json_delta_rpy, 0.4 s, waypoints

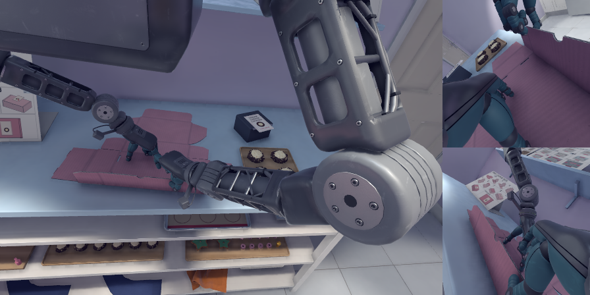R 144 -82 73, 31 34 -89, 58 68 46, 30, tips 14 15 107, 16 78 108, 6 44 74, -10 40 66. L 261 6 12, 7 -1 -100, 1 100 -1, 74, tips 15 14 122, 15 -105 124, 6 -44 74, -10 -40 66. Base. Camera -351 -196 624, 77 -6 -64, 3 -99 13

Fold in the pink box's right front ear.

{"right": {"position": {"x": -33.1, "y": -17.3, "z": 4.7}, "rotation": {"roll": 1.1, "pitch": -2.7, "yaw": 10.6}, "grip": 0.40, "thumb": {"thumb_x": 0.9, "thumb_y": -5.2, "thumb_z": 7.0}, "index": {"index_x": -0.9, "index_y": 6.5, "index_z": 8.0}, "middle": {"middle_x": 0.0, "middle_y": 0.0, "middle_z": 0.1}, "ring": {"ring_x": 0.0, "ring_y": 0.2, "ring_z": 0.1}}, "left": {"position": {"x": -2.2, "y": 3.6, "z": -8.8}, "rotation": {"roll": -0.4, "pitch": 0.1, "yaw": -0.4}, "grip": 0.61, "thumb": {"thumb_x": -2.1, "thumb_y": -8.6, "thumb_z": 1.9}, "index": {"index_x": 1.9, "index_y": 12.6, "index_z": 3.5}, "middle": {"middle_x": 0.1, "middle_y": 0.2, "middle_z": 0.6}, "ring": {"ring_x": 0.0, "ring_y": 0.0, "ring_z": -0.1}}, "base": {"forward": 0.0, "left": 0.1, "turn_left": 0.0}}
